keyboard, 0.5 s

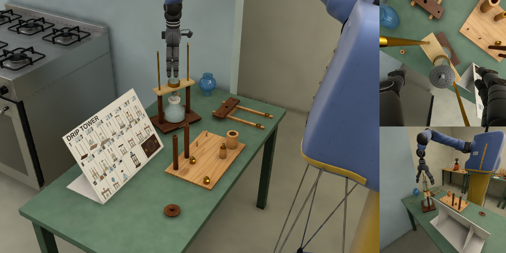R -74 822 1682, -2 100 -2, -1 -2 -100, 152, tips 0 -90 177, 15 85 179, -15 85 180. Base. Camera 1136, 0 57 82, 100 0 0

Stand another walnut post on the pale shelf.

> r17 s1 x16 thumb 0 11 0 index 0 -10 0 middle 0 -9 -1
